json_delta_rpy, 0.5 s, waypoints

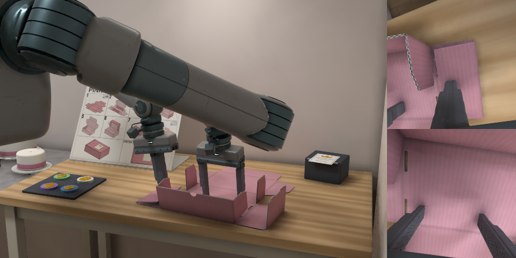R 657 -115 16, 17 4 -99, -25 97 0, 99. L 574 47 26, 5 -17 -98, -24 95 -18, 0. Base. Camera -368 -933 529, 72 66 -23, 67 -74 0

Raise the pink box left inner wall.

{"right": {"position": {"x": 1.3, "y": -0.9, "z": -14.0}, "rotation": {"roll": 0.3, "pitch": -0.7, "yaw": 0.0}, "grip": 0.78}, "left": {"position": {"x": -4.1, "y": 63.9, "z": 70.0}, "rotation": {"roll": 7.4, "pitch": 3.4, "yaw": 0.2}}, "base": {"forward": 0.3, "left": -0.3, "turn_left": 0.0}}
